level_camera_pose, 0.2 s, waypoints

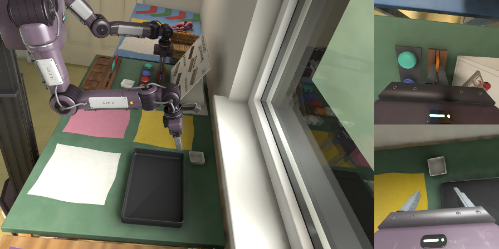R 91 752 864, 30 96 0, 0 0 -100, 85. L -20 805 1558, 0 100 0, 100 0 1, 5. Base. Camera 846, 10 61 78, 99 -16 0
R523688466530596500500500400085 L495701639500600500600500501005 B500500500

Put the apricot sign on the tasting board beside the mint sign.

L495701639500600500600500501004
